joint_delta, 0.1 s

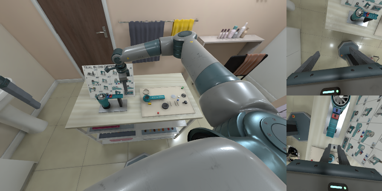R joints 90 26 -103 92 -90 77 -12, 634 -107 1034, 0 0 -100, 98 -19 0, 28. L joints -26 130 33 123 121 -71 49, 464 329 1275, 0 0 -100, 0 -100 0, 128. Torso joints 862. Base. Head -24 52. Camera 125 -29 1580, 56 -25 -79, -40 -91 0

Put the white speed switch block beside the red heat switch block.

R506428518464514515589473 L500500500500500500500500 B500500500
